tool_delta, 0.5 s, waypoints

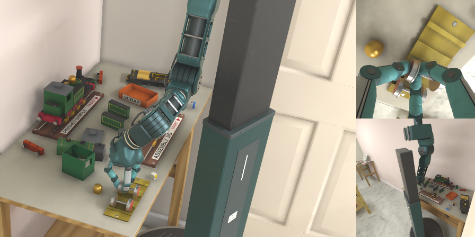R -37 971 1182, 0 100 0, 96 0 -28, 8, tips 0 -17 152, 8 5 152, -10 5 152. Base. Camera 1013, 7 52 85, 99 -12 0

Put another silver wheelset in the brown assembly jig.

R583486469493492489492t500516492i480489487m519488487 B500500500
